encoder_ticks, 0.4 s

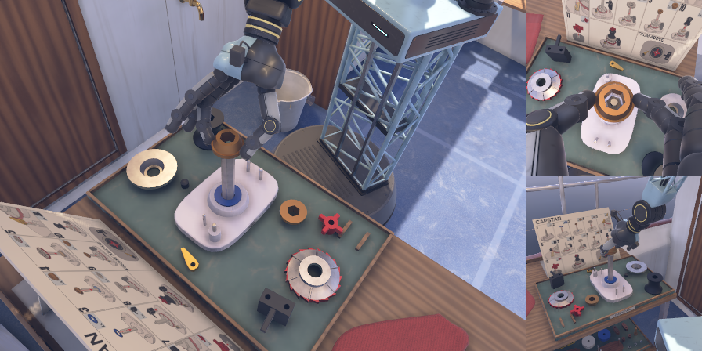R joints -9 24 17 132 -13 -14 88, 633 300 214, 51 39 -77, 61 -79 0, 50, tips 0 -38 176, 30 96 176, 0 35 178, -30 95 177. Torso joints 585. Camera 820 709 699, -33 -51 -79, -88 47 7
1951,2325,2245,3545,1903,1888,3044,50,0,-38,176,30,96,176,0,35,178,-30,95,177,585

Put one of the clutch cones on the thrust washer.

1935,2345,2229,3546,1915,1872,3031,35,0,-17,170,30,96,176,0,5,168,-30,95,176,585
